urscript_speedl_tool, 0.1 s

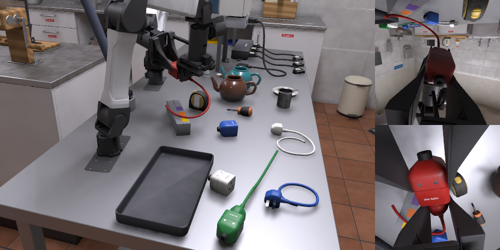R 1 353 1081, -4 98 21, 66 -13 74, 33. L -34 324 1106, 75 21 -63, 66 -17 73, 41. Camera 488, 1 45 90, 100 -3 0

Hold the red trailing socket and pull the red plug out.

speedl(in_tool([-0.015, 0.008, 0.002, -0.01, -0.07, -0.07]), a=5) # right
rq_move(176) # right
speedl(in_tool([0.002, 0.006, -0.001, -0.02, 0.02, 0.05]), a=5) # left
rq_move(148) # left
